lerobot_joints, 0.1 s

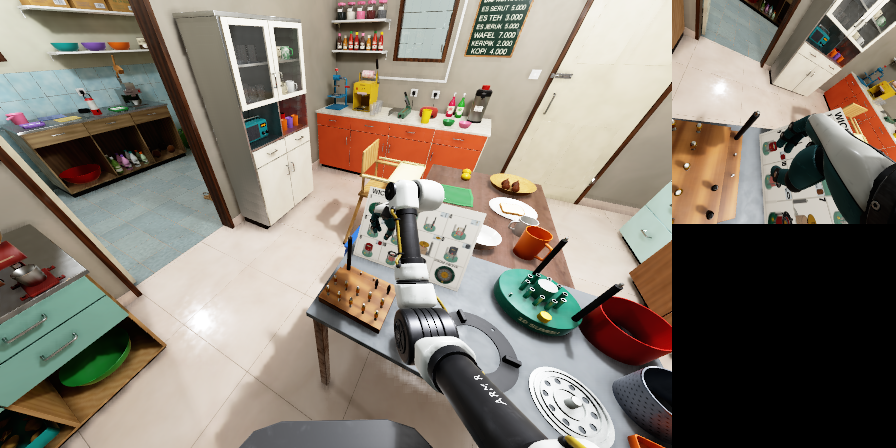R joints 46 -2 79 16 -91 -24, 632 -163 235, 0 0 -100, 86 51 0, 28, tips 15 25 124, 24 68 125, 6 68 126, -10 40 66, -21 39 60. Torso joints 413. Base. Head -1 39. Camera 82 -4 727, 77 -1 -64, -2 -100 0
{"j1.pos": 46.4, "j2.pos": -1.9, "j3.pos": 78.9, "j4.pos": 15.7, "j5.pos": -91.4, "j6.pos": -24.4, "grip.pos": 29, "thumb_x.pos": 15.1, "thumb_y.pos": 25.3, "thumb_z.pos": 124.4, "index_x.pos": 23.9, "index_y.pos": 68.0, "index_z.pos": 125.2, "middle_x.pos": 6.0, "middle_y.pos": 67.8, "middle_z.pos": 125.6, "ring_x.pos": -9.8, "ring_y.pos": 40.2, "ring_z.pos": 65.9, "little_x.pos": -21.2, "little_y.pos": 39.2, "little_z.pos": 59.7, "t1.pos": 413.3, "forward.pos": 0.0, "left.pos": 0.0, "turn_left.pos": 0.0, "pan.pos": -0.9, "tilt.pos": 39.0}

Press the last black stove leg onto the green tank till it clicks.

{"j1.pos": 50.4, "j2.pos": -7.1, "j3.pos": 70.3, "j4.pos": 13.8, "j5.pos": -87.9, "j6.pos": -28.3, "grip.pos": 29, "thumb_x.pos": 15.2, "thumb_y.pos": 25.3, "thumb_z.pos": 124.3, "index_x.pos": 23.9, "index_y.pos": 68.1, "index_z.pos": 125.2, "middle_x.pos": 6.0, "middle_y.pos": 67.9, "middle_z.pos": 125.6, "ring_x.pos": -9.8, "ring_y.pos": 40.5, "ring_z.pos": 65.6, "little_x.pos": -21.0, "little_y.pos": 39.1, "little_z.pos": 59.7, "t1.pos": 413.3, "forward.pos": 0.0, "left.pos": -0.1, "turn_left.pos": 0.0, "pan.pos": -0.9, "tilt.pos": 39.0}
